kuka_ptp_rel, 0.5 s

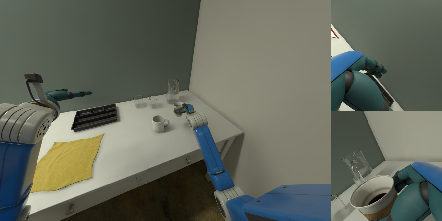R joints 21 12 1 108 -2 -60 89, 699 -226 908, 75 51 -43, 56 -83 0, 55, tips 15 10 124, 21 80 125, 4 79 125. L joints 34 36 -1 137 9 -95 121, 583 237 1128, 86 -46 -20, -45 -89 10, 96, tips 15 12 123, 21 -106 124, 4 -106 125. Torso joints 506. Base. Head -12 35. Camera 140 -18 1314, 80 -17 -58, -21 -98 0

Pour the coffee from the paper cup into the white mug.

R: PTP_REL {A1 0.90, A2 1.62, A3 -5.46, A4 0.15, A5 0.85, A6 -0.10, A7 3.09}
R: GRIP(39.8)
